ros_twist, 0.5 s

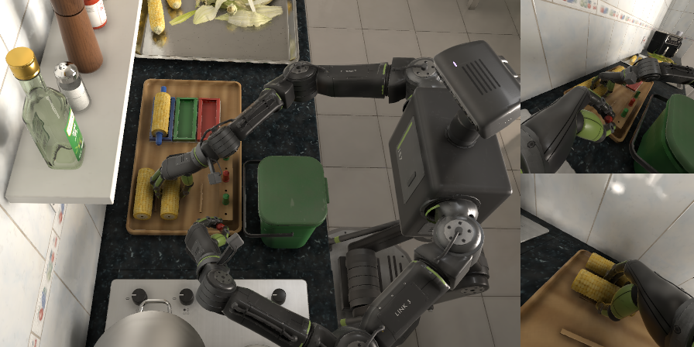R 677 -3 33, 17 21 -96, 98 3 17, 41, tips 15 22 124, 23 78 125, 6 78 125, -10 40 65, -22 39 58. L 543 141 143, -41 -64 -65, -83 56 -3, 8, tips 15 -34 124, 23 -55 125, 6 -59 125, -10 -43 56, -22 -42 51. Base. Camera 520 642 1227, -6 -51 -86, -100 -1 7

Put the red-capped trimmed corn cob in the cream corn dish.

right_twist: {linear: {x: 0.000, y: 0.000, z: 0.053}, angular: {x: -0.08, y: -0.03, z: 0.14}}
right_gripper: {position: 0.024}
right_thumb: {thumb_x: 0.003, thumb_y: 0.027, thumb_z: -0.013}
right_index: {index_x: -0.001, index_y: -0.017, index_z: -0.004}
right_middle: {middle_x: 0.001, middle_y: -0.015, middle_z: -0.005}
right_ring: {ring_x: 0.000, ring_y: 0.000, ring_z: -0.008}
right_little: {little_x: 0.001, little_y: 0.000, little_z: -0.004}
left_twist: {linear: {x: 0.000, y: 0.000, z: 0.000}, angular: {x: 0.00, y: 0.00, z: 0.00}}
left_gripper: {position: 0.000}
left_thumb: {thumb_x: 0.000, thumb_y: 0.000, thumb_z: 0.000}
left_index: {index_x: 0.000, index_y: 0.000, index_z: 0.000}
left_middle: {middle_x: 0.000, middle_y: 0.000, middle_z: 0.000}
left_ring: {ring_x: 0.000, ring_y: 0.000, ring_z: 0.000}
left_little: {little_x: 0.000, little_y: 0.000, little_z: 0.000}
cmd_vel: {linear: {x: 0.000, y: 0.000}, angular: {z: 0.000}}
